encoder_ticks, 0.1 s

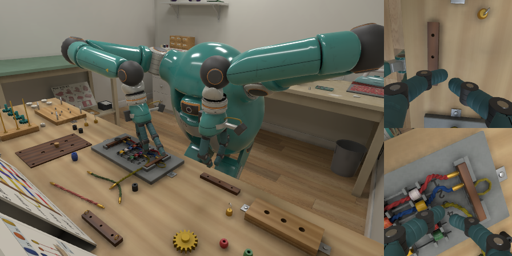R joints 122 50 -81 118 98 -71 25, 398 13 52, -3 21 -98, 36 91 18, 51, tips 0 -12 146, 12 102 130, -12 8 146. L joints 150 90 -114 131 -68 77 62, 381 243 94, -7 0 -100, 100 0 -7, 48, tips 0 9 145, 12 -9 146, -12 -103 128. Torso joints 356. Base. Camera 851 517 434, -73 -54 -42, -60 80 4
3438,2621,1130,3395,3165,1235,2337,51,0,-12,146,12,102,130,-12,8,146,3756,3076,748,3537,1269,2928,2754,48,0,9,145,12,-9,146,-12,-103,128,356,0,0,2048

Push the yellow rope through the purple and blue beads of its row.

3451,2604,1122,3380,3165,1220,2243,50,0,-13,146,12,104,128,-12,9,145,3754,3076,747,3537,1269,2927,2753,48,0,9,145,12,-8,146,-12,-103,128,356,0,0,2048
